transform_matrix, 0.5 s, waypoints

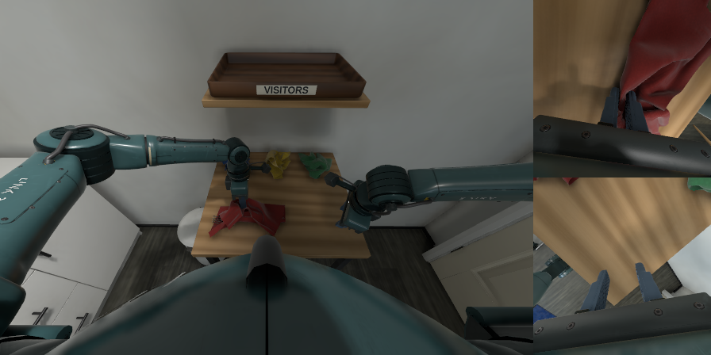R 362 -214 95, 26 0 -97, 87 -43 24, 41. L 456 81 21, -15 -1 -99, -99 -5 15, 12. Base. Head 0 48. Camera 108 0 540, 67 0 -74, 0 -100 0
right matrix: 0.413 0.872 0.262 0.362 0.904 -0.427 -0.004 -0.214 0.109 0.238 -0.965 0.095; gripper: 0.041
left matrix: 0.055 -0.988 -0.146 0.456 -0.998 -0.054 -0.012 0.081 0.004 0.147 -0.989 0.021; gripper: 0.012
base: 0.000 0.000 0.000
head: 0.001 0.838

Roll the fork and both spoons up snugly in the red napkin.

left matrix: 0.055 -0.988 -0.144 0.457 -0.998 -0.054 -0.011 0.081 0.004 0.145 -0.989 0.022; gripper: 0.024
head: 0.003 0.836
